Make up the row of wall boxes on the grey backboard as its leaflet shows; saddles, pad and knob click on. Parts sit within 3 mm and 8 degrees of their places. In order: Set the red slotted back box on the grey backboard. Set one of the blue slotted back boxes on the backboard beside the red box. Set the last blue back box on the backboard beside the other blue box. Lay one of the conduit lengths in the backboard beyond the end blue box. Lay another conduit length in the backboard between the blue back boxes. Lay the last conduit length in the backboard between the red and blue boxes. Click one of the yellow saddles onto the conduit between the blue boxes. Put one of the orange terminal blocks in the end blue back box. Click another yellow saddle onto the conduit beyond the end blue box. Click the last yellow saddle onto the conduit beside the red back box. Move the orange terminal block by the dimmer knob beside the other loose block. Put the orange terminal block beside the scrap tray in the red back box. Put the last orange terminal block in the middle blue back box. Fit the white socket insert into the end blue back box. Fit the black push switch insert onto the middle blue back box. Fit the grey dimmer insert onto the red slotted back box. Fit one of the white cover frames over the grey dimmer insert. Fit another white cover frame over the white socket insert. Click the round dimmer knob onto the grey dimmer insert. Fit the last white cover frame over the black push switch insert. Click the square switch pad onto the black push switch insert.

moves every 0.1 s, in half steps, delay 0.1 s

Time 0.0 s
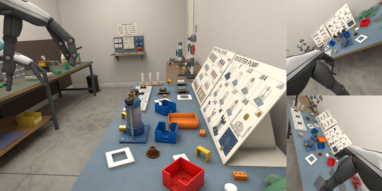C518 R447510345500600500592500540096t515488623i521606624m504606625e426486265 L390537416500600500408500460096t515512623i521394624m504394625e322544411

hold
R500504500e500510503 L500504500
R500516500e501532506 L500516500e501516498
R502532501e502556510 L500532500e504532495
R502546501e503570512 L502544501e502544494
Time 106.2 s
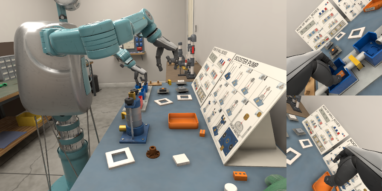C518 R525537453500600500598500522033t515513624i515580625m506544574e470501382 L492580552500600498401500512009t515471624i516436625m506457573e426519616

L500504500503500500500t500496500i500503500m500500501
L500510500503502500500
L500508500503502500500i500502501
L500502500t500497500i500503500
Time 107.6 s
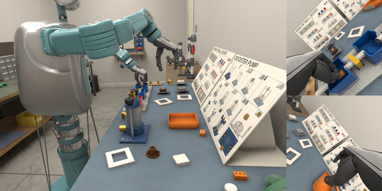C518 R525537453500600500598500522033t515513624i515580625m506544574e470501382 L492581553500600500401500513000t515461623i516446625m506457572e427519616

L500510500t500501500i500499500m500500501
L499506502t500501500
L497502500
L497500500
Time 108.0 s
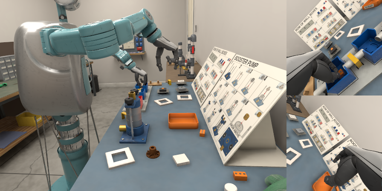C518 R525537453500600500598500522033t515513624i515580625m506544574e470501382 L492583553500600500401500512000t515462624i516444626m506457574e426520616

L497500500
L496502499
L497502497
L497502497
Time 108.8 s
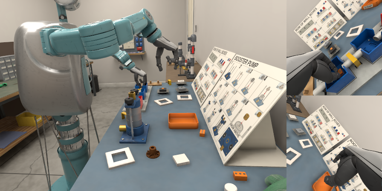C518 R525537453500600500598500522033t515513624i515580625m506544574e470501382 L491583553500600500401500513000t515462624i516443626m506457574e426520616

L500500503i500502499
L503494500
L503490497t500504500i500498500
L504490495t500509500i499491500
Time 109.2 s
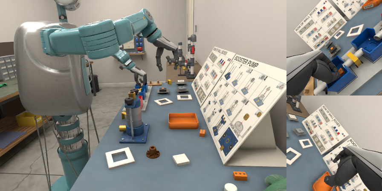C518 R525537453500600500598500522033t515513624i515580625m506544574e470501382 L491583553500600500401500512000t515462624i516444625m506457574e426520616

L505494497
hold
hold
hold
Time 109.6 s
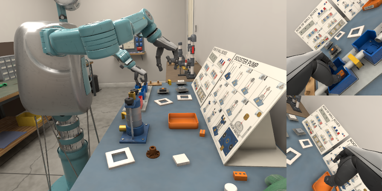C518 R525537453500600500598500522033t515513624i515580625m506544574e470501382 L492582553500600500401500513009t515470624i515436625m506457574e427519616

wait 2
L500480500
L500458500t500503500i500496500
L501440498500502500500t500509500i500491500
L502434491500506500500t500514500i500486500e506462505
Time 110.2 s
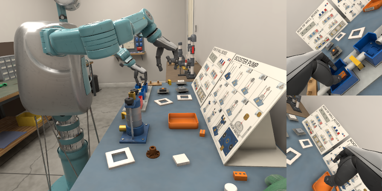C518 R525537453500600500598500522033t515513624i515580625m506544574e470501382 L492576553500600500401500513012t515472624i515434625m506457574e427516617

L503442477500508500500t500514500i500486500
L503458458500510500500
L506480435500512500500
L508494417500514500500
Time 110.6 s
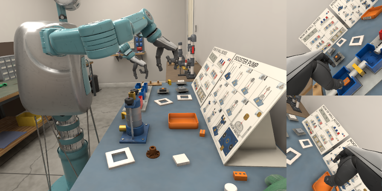C518 R525536453500600500598500522033t515513624i515580625m506544574e470501382 L492566548500600500402500518033t515486624i515420625m506457574e430512616

L509502402500516500500
L510504395500518500500e570506435
L510504392500518500500
L510504392500518500500
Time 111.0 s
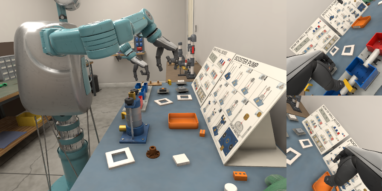C518 R525537453500600500598500522033t515513624i515580625m506544574e470501382 L494566526500600500405500531035t515488624i515419625m506457574e447514600

L505504391500518500500
L500504392498518499500e547506420
L491504393498518499500e541504420
L480502394498518499500e534506419
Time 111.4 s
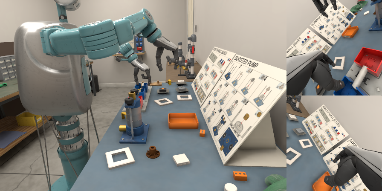C518 R525536453500600500598500522033t515513624i515580625m506544574e470501382 L495566506500600500409500541035t515488624i515419625m506457574e455516587

L469504398500518500500e528510420
L462504400500518500500e523508421
L455506402500518500500e517508421
L452504403497518500500e510512421
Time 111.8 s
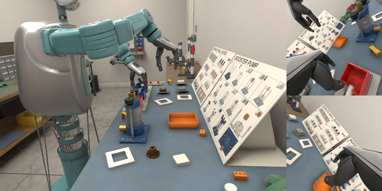C518 R525537453500600500598500522033t515513624i515580625m506544574e470501382 L488567481500600501416500554035t515488624i515419625m506457574e462517566

L450504403497518500500e501532419
L451504404500518500500e497534418
L456508414500516500500e495522424
L464514427498514499500
